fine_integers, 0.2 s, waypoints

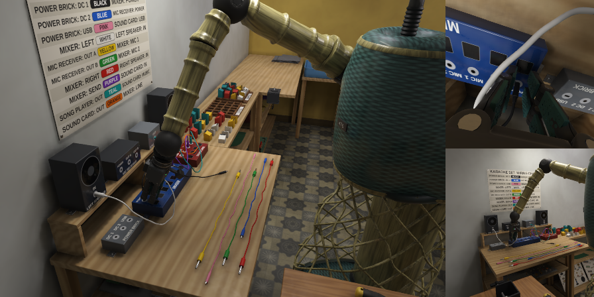R 835 -71 76, 32 -15 -93, 41 91 -1, 21. Base. Camera 741 909 762, -14 -87 -46, -99 15 2
83512,-7075,7580,5754,27251,-1214,2070,0,0,0

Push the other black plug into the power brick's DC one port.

82762,-6843,9545,5754,27252,-1215,3372,2,0,-2
